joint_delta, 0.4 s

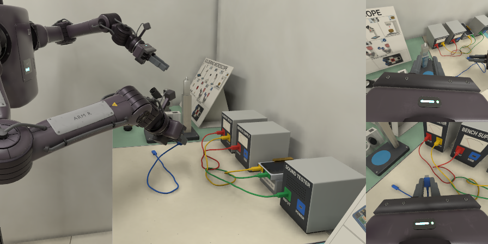R joints 28 49 -36 108 -43 -21 -117, 572 -117 91, 59 52 -61, 66 -75 0, 16. L joints 92 75 -81 122 -47 -14 -72, 575 203 278, 75 -35 -57, -42 -91 0, 28. Torso joints 673. Base. Camera 382 -1010 433, 21 93 -30, 98 -21 0

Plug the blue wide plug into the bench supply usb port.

R511431475449633287549484 B500500500
